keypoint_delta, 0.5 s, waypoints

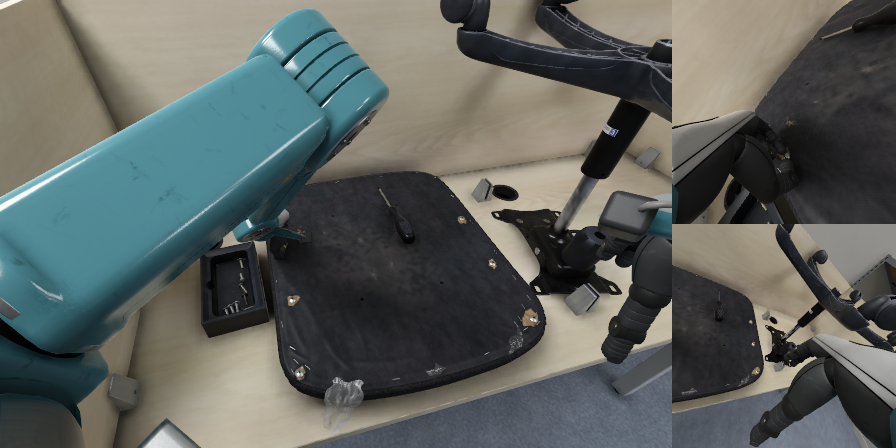R 253 251 174, 0 100 0, 51 0 86, 96, tips 15 -12 123, 21 106 124, 4 106 125. L -117 530 483, 1 100 0, 0 0 -100, 2, tips 17 -35 107, 18 -60 108, 7 -44 74. Camera 596, 0 69 73, 100 0 0

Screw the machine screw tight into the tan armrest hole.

R500500501 L501503502491499509511499494t500499498i500503498m500500495
